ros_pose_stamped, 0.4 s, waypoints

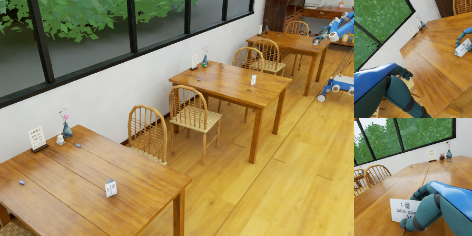R 572 -218 27, 2 82 -57, 100 -1 3, 52, tips 15 13 125, 21 80 126, 4 80 126. L 432 94 224, 0 0 -100, -100 0 0, 96, tips 15 12 123, 21 -106 124, 4 -106 125. Base. Camera -321 4599 1235, 51 -71 -49, -81 -58 0
right_pose: {position: {x: 0.5722, y: -0.2175, z: 0.0265}, orientation: {x: -0.625, y: -0.629, z: -0.336, w: 0.317}}
right_gripper: {position: 0.0522}
right_thumb: {thumb_x: 0.0154, thumb_y: 0.0130, thumb_z: 0.1246}
right_index: {index_x: 0.0208, index_y: 0.0803, index_z: 0.1258}
right_middle: {middle_x: 0.0044, middle_y: 0.0801, middle_z: 0.1255}
left_pose: {position: {x: 0.4317, y: 0.0943, z: 0.2242}, orientation: {x: 0.707, y: -0.707, z: -0.001, w: 0.000}}
left_gripper: {position: 0.0960}
left_thumb: {thumb_x: 0.0152, thumb_y: 0.0120, thumb_z: 0.1231}
left_index: {index_x: 0.0212, index_y: -0.1057, index_z: 0.1242}
left_middle: {middle_x: 0.0041, middle_y: -0.1062, middle_z: 0.1253}
base: {forward: 0.0000, left: 0.0000, turn_left: 0.000}

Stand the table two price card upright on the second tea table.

right_pose: {position: {x: 0.5437, y: -0.2334, z: 0.1245}, orientation: {x: -0.684, y: -0.688, z: -0.177, w: 0.169}}
right_gripper: {position: 0.0521}
right_thumb: {thumb_x: 0.0150, thumb_y: 0.0127, thumb_z: 0.1246}
right_index: {index_x: 0.0207, index_y: 0.0803, index_z: 0.1258}
right_middle: {middle_x: 0.0045, middle_y: 0.0809, middle_z: 0.1255}
left_pose: {position: {x: 0.4314, y: 0.0942, z: 0.2239}, orientation: {x: 0.707, y: -0.707, z: -0.001, w: 0.000}}
base: {forward: 0.0000, left: 0.0002, turn_left: 0.000}
